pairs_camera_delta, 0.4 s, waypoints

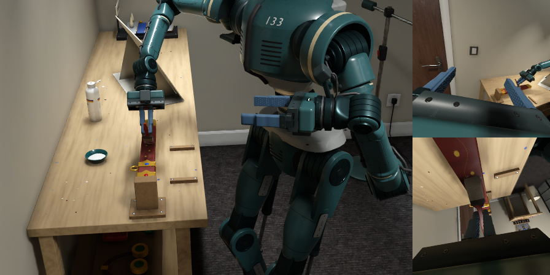R -179 -22 1592, 6 95 -30, 100 -4 5, 10. L 95 -55 1049, -96 -5 28, 28 -35 89, 110. Base. Camera 890, -2 -88 -48

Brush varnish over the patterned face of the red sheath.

R: position x=-1 y=-7 z=+18 rotation rx=+0.4 ry=-0.1 rz=+0.0 grip=-9 | L: position x=+0 y=+0 z=+0 | base forward=+0 left=+0 turn_left=+0.0
